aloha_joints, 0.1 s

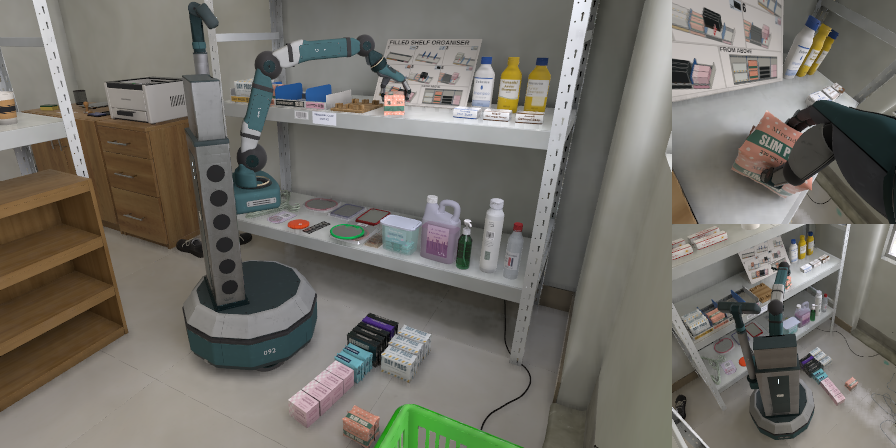R joints 12 8 78 54 24, 621 -95 998, 14 22 -97, 85 -52 0, 63, tips 15 8 124, 21 87 125, 4 85 125. Torso joints 322. Base. Camera -311 -1660 1253, 36 84 -40, 92 -40 -1
[0.217, 0.148, 1.361, 0.943, 0.420, 0.66, 0.015, 0.008, 0.124, 0.021, 0.087, 0.125, 0.004, 0.085, 0.125, 0.322, 0.000, 0.000, 0.000]

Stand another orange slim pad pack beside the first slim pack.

[0.216, 0.154, 1.317, 0.980, 0.417, 0.48, 0.016, 0.015, 0.124, 0.021, 0.082, 0.125, 0.004, 0.082, 0.125, 0.323, 0.000, 0.000, 0.000]
